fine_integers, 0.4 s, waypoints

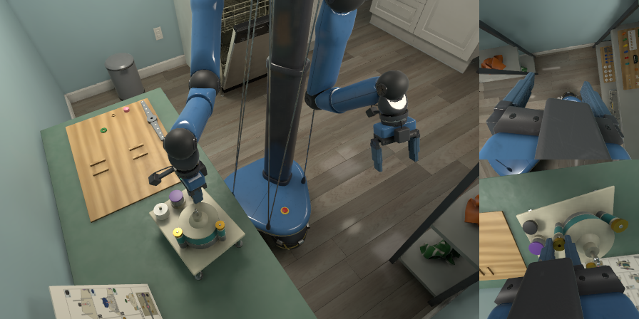R 597 25 180, 0 1 -100, 43 90 0, 23. L 254 497 237, 24 40 -88, 66 -73 -15, 94. Base. Camera 936 401 930, -53 -34 -78, -50 87 -4
59696,2491,18039,-6895,-30619,-75,2336,25431,49710,23712,-26196,-9560,-5427,9400,0,0,0

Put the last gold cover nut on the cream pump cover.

59696,2491,17239,-6986,-30721,-77,1341,25415,49671,23779,-26194,-9559,-5426,9400,10,-28,-1
